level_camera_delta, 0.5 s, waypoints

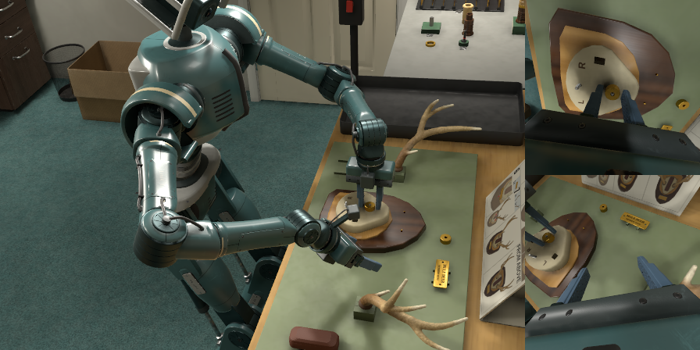R 124 1012 1041, 62 71 32, 46 0 -89, 86. L 167 1034 1241, -2 100 -1, 95 1 -32, 33. Base. Camera 1118, -6 60 80, 100 10 0

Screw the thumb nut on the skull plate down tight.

R500500501 L500500500500486500500 B500500500
